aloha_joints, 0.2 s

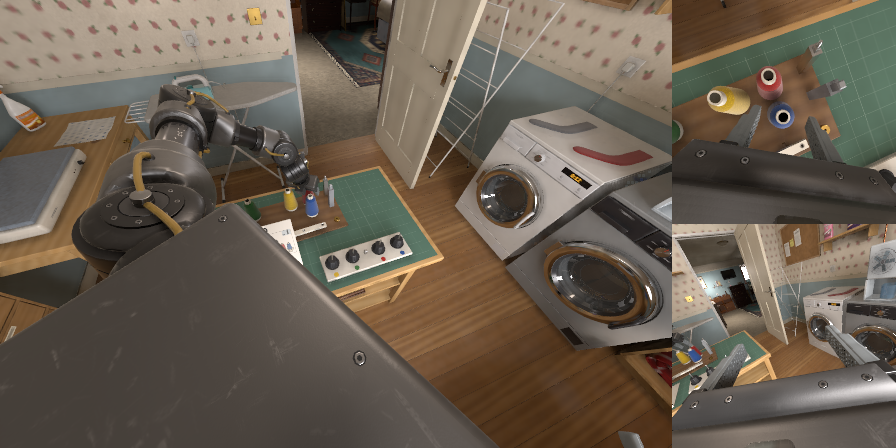R joints -36 26 40 136 -41 7 -133, 371 -360 1168, 88 47 -7, 47 -88 0, 110. L joints 74 68 -112 92 -37 -26 -44, 500 568 953, 37 20 -91, 47 -88 0, 63. Torso joints 926. Base. Head 43 54. Camera 104 50 1612, 43 40 -81, 68 -73 0
[1.300, 1.195, -1.954, 1.606, -0.641, -0.447, -0.771, 0.57, -0.624, 0.459, 0.694, 2.370, -0.712, 0.114, -2.315, 1.00, 0.926, 0.000, 0.000, 0.000, 0.748, 0.945]

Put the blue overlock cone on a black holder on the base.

[1.288, 1.187, -1.956, 1.598, -0.629, -0.448, -0.772, 0.57, -0.624, 0.460, 0.694, 2.370, -0.712, 0.113, -2.315, 1.00, 0.926, 0.000, 0.000, -0.001, 0.746, 0.945]
